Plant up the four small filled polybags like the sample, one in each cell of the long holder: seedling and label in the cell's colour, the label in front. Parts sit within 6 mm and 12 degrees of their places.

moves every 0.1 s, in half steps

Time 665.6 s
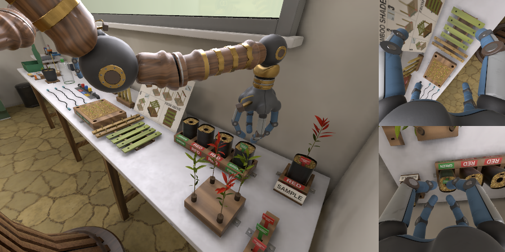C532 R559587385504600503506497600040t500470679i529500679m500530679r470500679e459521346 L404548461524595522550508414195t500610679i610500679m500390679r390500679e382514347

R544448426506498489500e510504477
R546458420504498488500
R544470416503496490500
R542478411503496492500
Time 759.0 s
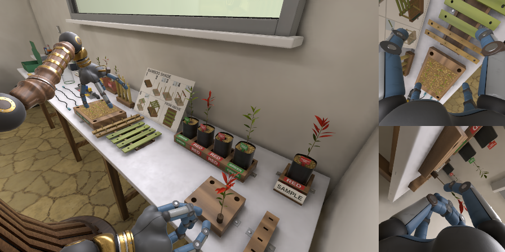C532 R511615323587521545518402510000t500534615i519500679m499492639r480500679e383542236 L391592478524595522549508413195t500610679i610500679m500390679r390500679e368559364

Rt500500506e502506504
Rt500500507m501492488
hold
R500498500t500499505m500496494
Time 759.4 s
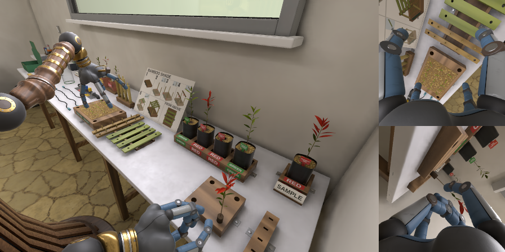C532 R511615323587521545519402510000t500535615i519500679m500492639r480500679e383543237 L391592478524594522549508413195t500610679i610500679m500390679r390500679e368559364

R515498507t500499506
R532498517e513524520
R540498523t500499503m501496494e515532527
R539498522e514532528
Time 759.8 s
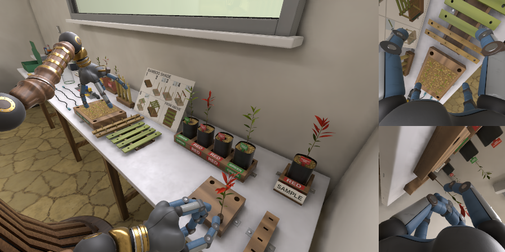C532 R518615327587521545519402510000t500534615i519500679m500493640r480500679e386547240 L391592478524594522549508413195t500610679i610500679m500390679r390500679e368559364

R532496517e509528524
R523496513m500496494e508522519
R515498507t500500504e506514515
R509498504t500500505e504510511
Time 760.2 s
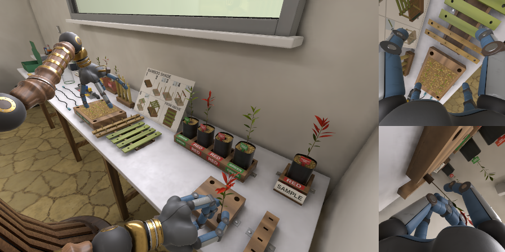C532 R524615330587521545519402510000t500534614i519500679m500492639r480500679e387552244 L391592478524595522549508413195t500610679i610500679m500390679r390500679e368559364

R503498502t500500506e504506505
Rt500500507e502504501
hold
hold
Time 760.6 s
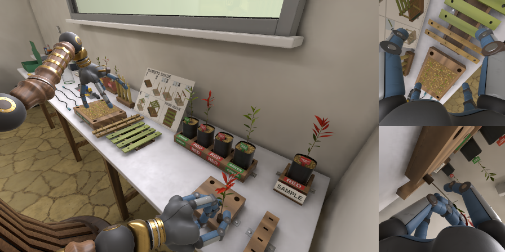C532 R525615330587521545519402510000t500535615i519500679m499493640r480500679e388552245 L391592478524595522549508413195t500610679i610500679m500390679r390500679e368559364

Rt500498503i497500500m501496494r503500500
hold
Ri497500500r503500500
Ri497500500r503500500
